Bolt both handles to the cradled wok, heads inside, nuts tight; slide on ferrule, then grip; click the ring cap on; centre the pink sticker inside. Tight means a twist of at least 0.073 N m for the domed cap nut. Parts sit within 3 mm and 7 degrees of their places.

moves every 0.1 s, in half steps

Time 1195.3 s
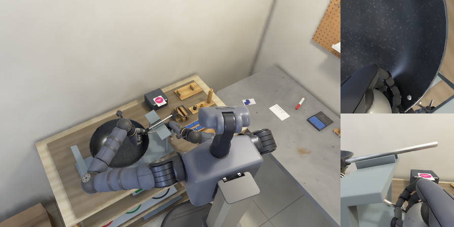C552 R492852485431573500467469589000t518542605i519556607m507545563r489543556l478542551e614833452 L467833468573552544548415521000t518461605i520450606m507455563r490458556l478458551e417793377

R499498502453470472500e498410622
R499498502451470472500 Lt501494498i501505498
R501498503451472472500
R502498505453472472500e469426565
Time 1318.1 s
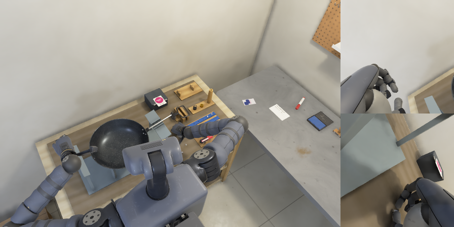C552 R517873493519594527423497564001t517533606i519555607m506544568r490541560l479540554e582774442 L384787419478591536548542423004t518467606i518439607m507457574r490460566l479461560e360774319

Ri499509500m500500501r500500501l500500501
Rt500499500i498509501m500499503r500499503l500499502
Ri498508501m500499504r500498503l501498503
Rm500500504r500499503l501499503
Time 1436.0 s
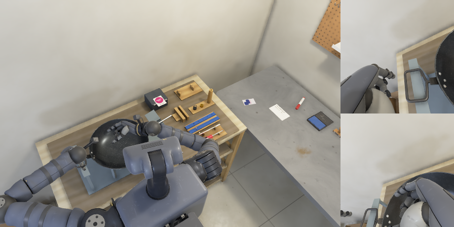C552 R430800443418539458462519591049t515503626i521595627m506539595r490540566l479539559e552811433 L390806411500600500575500434071t515512623i515394624m507457574r490460566l479461560e358747332

Ri495511497
Rm500503492
Rm500501498
hold
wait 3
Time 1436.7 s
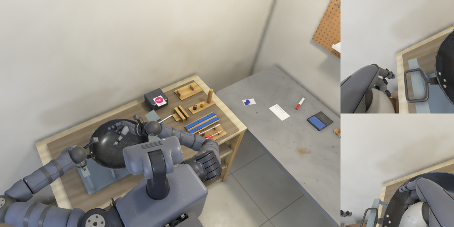C552 R430800443418539458462519591072t515488623i516606624m506544575r490540566l479539559e552811433 L390806411500600500575500434071t515512623i515394624m507457574r490460566l479461560e358747332

B500500496
B500500488
B500500478
B500500469
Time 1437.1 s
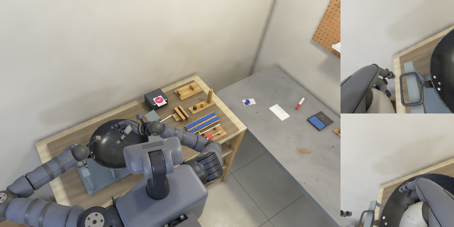C552 R435800446416539461467519592072t515488623i516606624m506544575r490540566l479539559e555811431 L393806416500600500572500431071t515512623i515394624m507457574r490460566l479461560e358747336

R504500502 L504498502 B500500461
B500500453
L502500501 B500500447
R502500501 L502500501 B500500440
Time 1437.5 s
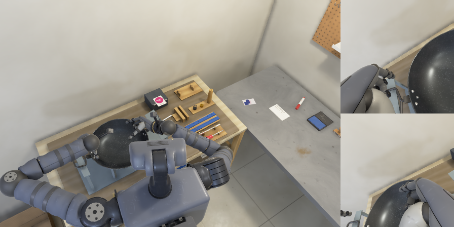C552 R453800454412539474480519596072t515488623i516606624m506544575r490540566l479539559e568811422 L407806430500600500562500421071t515512623i515394624m507457574r490460566l479461560e360747355

B500500435
R502500501500502500500 B500500429
L502500501 B500500426
B500500422
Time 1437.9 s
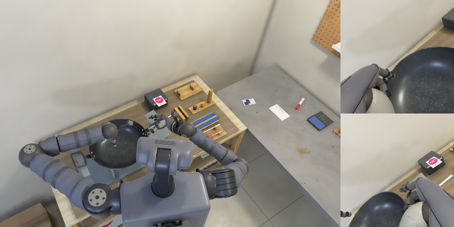C552 R480800461408539495503519598072t515488623i516606624m506544575r490540566l479539559e585811405 L430806447500600500543500410071t515512623i515394624m507457574r490460566l479461560e368747384

B500500420
R501500498 B500500418
B500500418
B500500418
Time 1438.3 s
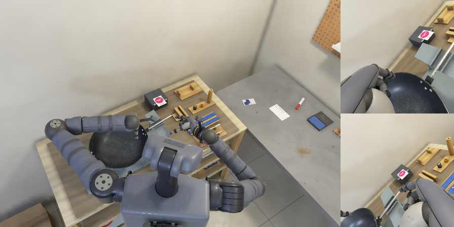C552 R512800461410539517527519594072t515488623i516606624m506544575r490540566l479539559e600811381 L460806460500600500519500402071t515512623i515394624m507457574r490460566l479461560e384747414

B500500420
B500500422
B500500426
B500500431
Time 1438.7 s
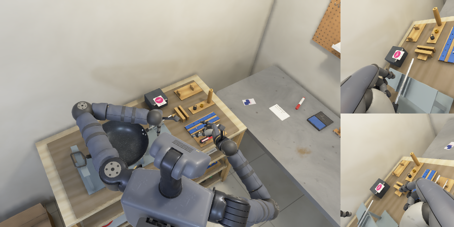C552 R541800453416539538548519586072t515488623i516606624m506544575r490540566l479539559e609811355 L491806465500600500496500400071t515512623i515394624m507457574r490460566l479461560e406747438

B500500436
B500500442
B500500448
B500500456
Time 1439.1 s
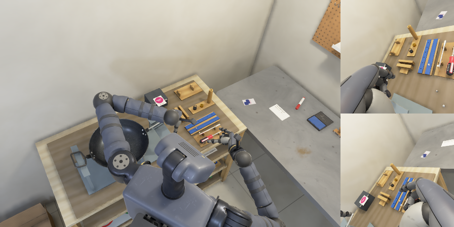C552 R561800444424539551562519576072t515488623i516606624m506544575r490540566l479539559e611811334 L513806464500600500479500402071t515512623i515394624m507457574r490460566l479461560e427747452

R497498501 B500500464
L497500501 B500500472
R497500501 B500500480
B500500489
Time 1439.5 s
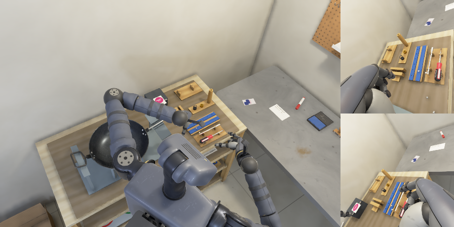C552 R569800439428539557567519571072t515488623i516606624m506544575r490540566l479539559e611811324 L523806463500600500472500404071t515512623i515394624m507457574r490460566l479461560e438747458

R497500501500498500500 L496500500
hold
R499500502500500500500
R500500500
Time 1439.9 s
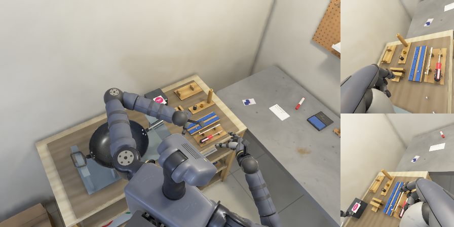C552 R569800439428539557567519572072t515488623i516606624m506544575r490540566l479539559e611811324 L523806463500600500472500404071t515512623i515394624m507457574r490460566l479461560e438747458

hold
hold
hold
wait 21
Rt500510502i499489502 L500516500t500489502i500505502
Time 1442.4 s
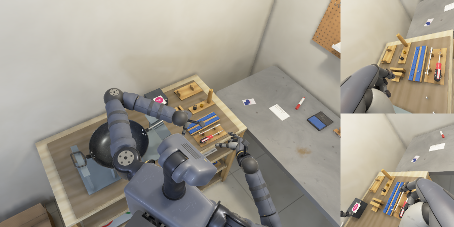C552 R569800439428539557567519572071t515488623i516605624m506544575r490540566l479539559e611811324 L523806463500600500472500404071t515512623i515395624m507457574r490460566l479461560e438747458

Rt500516501i499483499 L498534499t500484501i500511502
Rt501515499i500485497 L498554499t500484497i500511501
Rt500510494i500488488 L497566501t500488491i500512496
Rt500510488i501488484 L497574501t501488483i500510491
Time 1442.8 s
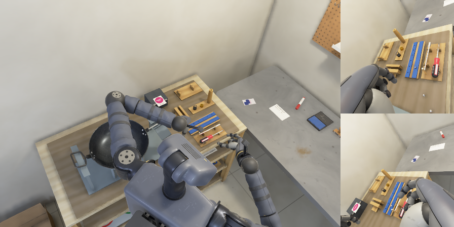C552 R569800439428539557567519572042t515507621i515583617m506544575r490540566l479539559e611811324 L523819463500600500472500404043t515491618i515411623m507457574r490460566l479461560e439752459

Rt500510484i501489487 L498574499t501491486i501513482e513532501
Rt501511488i501490494 L498574499500498500500t501488491i501511486e514528502
Rt501512493i501491499 L498572499t501489497i501510492e513530501
Rt501510498i501488500 L498574499t501488499i501510498e509536500
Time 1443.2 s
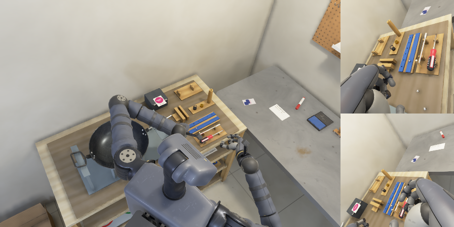C552 R569800439428539557567519572020t516521607i517570608m506544575r490540566l479539559e611811324 L522835463500600500473500404021t517477607i517426608m507457574r490460566l479461560e441759459

Rt501511499i501488500 L498574499i501509500e512538499
Rt501507500i501495500 L496572500t499499498i500504498m500500499r500500499l500499499e512538497
Rt501505500i501495500 L497568501t499506500i500502500m500500501r500500501l500499500e512534497
Rt500505500 L498558499t500502500i500504500r500500501e512528497
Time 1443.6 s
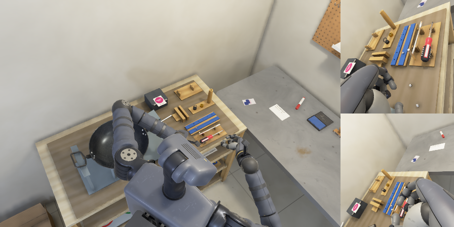C552 R569800439428539557567519572007t517530607i518561608m506544574r490540566l479539559e611811324 L522851463500600500473500404016t517476606i517432607m507457574r490460566l478461559e444767459

Rt500502500i500497499 L501546498t500499501i500504501e510522498
Rt501505496i502490495m500500498r500500498l500500499 L500536500t500496500e508520497
Rt501503500i500499500m500500499r499500500l500500501 L500532500t501496500e508518497
Rt500504498i500496498r500500499l500500499 L500530500t501493498i501507497m500500498r500500498l501500499e508516497
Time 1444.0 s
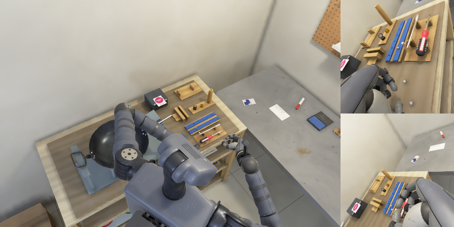C552 R569800439428539557567519572000t518535605i519555606m506544573r490540566l479539559e611811324 L522859463500600500473500404010t517472606i518436608m507457575r490460567l478460560e446772458

Rt500500501i499505502m500500501r500500501l500500501 L498528499t500498500i500501500m499500500r500500499l501501500e508516497
Rt499500501 L500524500t500496498i501504498m500500499r500500499l500500499e505512498
L500516500t500501501i499496501m500500501r500500501l500500501e505510498
Rt500500501 L500508500e503504499
